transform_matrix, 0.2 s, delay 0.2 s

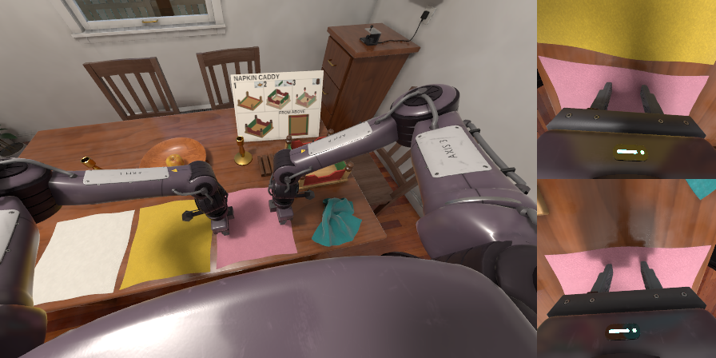R 378 -117 16, 0 0 -100, -100 1 0, 50. L 383 94 16, 0 0 -100, 100 -1 0, 52. Base. Head -12 56. Camera 126 -15 665, 54 -12 -83, -21 -98 0
right matrix: -0.013 -1.000 0.000 0.378 -1.000 0.013 -0.003 -0.117 0.003 0.000 -1.000 0.016; gripper: 0.050
left matrix: 0.011 1.000 0.001 0.383 1.000 -0.011 0.001 0.094 0.001 0.001 -1.000 0.016; gripper: 0.052
base: 0.000 0.000 0.000
head: -0.208 0.976

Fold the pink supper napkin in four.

right matrix: -0.012 -1.000 0.000 0.378 -1.000 0.012 -0.003 -0.117 0.003 0.000 -1.000 0.012
left matrix: 0.011 1.000 0.000 0.383 1.000 -0.011 0.001 0.093 0.001 0.000 -1.000 0.012
